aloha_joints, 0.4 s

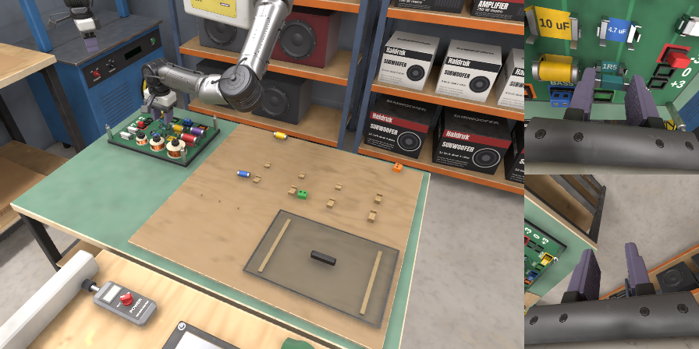R joints 75 79 -87 131 -99 83 -106, 360 -360 228, 0 1 -100, -38 -93 -1, 32. L joints 57 19 -92 108 55 -82 103, 371 -12 63, 2 -10 -99, 21 -97 10, 37. Torso joints 510. Base. Camera 1029 918 744, -60 -46 -66, -60 80 0
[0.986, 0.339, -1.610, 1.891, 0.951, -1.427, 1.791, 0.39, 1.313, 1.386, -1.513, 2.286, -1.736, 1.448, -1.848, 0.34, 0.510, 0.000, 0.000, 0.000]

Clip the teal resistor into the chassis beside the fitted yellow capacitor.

[0.963, 0.344, -1.616, 1.869, 0.925, -1.391, 1.776, 0.00, 1.313, 1.386, -1.513, 2.287, -1.736, 1.449, -1.847, 0.34, 0.510, 0.000, 0.000, 0.000]
